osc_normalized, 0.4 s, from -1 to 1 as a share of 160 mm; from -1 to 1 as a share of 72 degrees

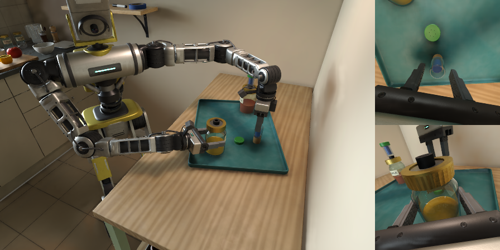R 408 311 70, 10 98 -17, 99 -11 0, 78. L 448 488 92, 0 0 -100, -62 78 0, 52. Base. Camera 972 -101 616, -73 37 -58, 47 88 -2

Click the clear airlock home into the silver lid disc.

[0.000, 0.000, 0.000, 0.000, 0.000, 0.000, -0.25, 0.003, 0.001, -0.118, 0.000, 0.000, 0.000, 0.05, 0.000, 0.000, 0.000]
